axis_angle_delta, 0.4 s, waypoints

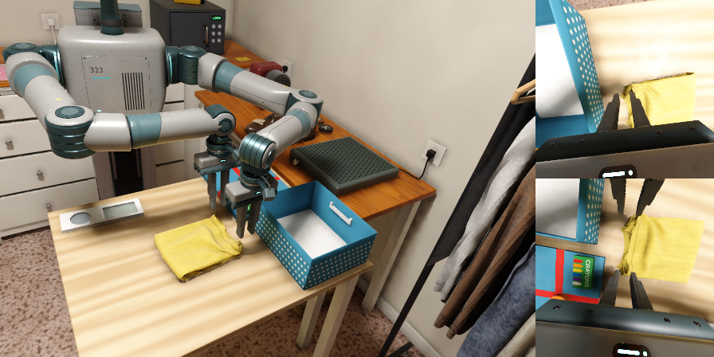R 494 228 86, 7 1 -100, 21 -98 0, 24. L 630 267 86, -5 -1 -100, 21 -98 0, 24. Base. Camera 1313 -32 765, -74 37 -56, 37 92 12

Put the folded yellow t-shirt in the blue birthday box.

right position: 0.4 -2.0 0.4; rotation: 0.90 0.43 -0.08 0.4
left position: 0.4 -2.1 0.4
base: 0.0 0.0 0.0
